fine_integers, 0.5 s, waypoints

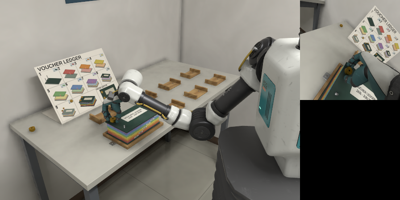R 567 -346 92, 0 0 -100, 88 -47 0, 31, tips 15 24 124, 24 70 125, 6 69 125, -10 41 64, -22 39 59. Base. Camera 295 556 651, 11 -89 -45, -99 -11 -2
56732,-34635,9224,26906,16159,31,3062,1475,2403,12433,2397,6982,12549,624,6947,12500,-989,4089,6417,-2156,3941,5851,0,0,0

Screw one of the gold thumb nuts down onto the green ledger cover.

56674,-34709,9256,14763,27699,28,3079,1455,2446,12422,2395,6988,12547,618,6917,12515,-989,3985,6574,-2126,3942,5867,-2,10,0
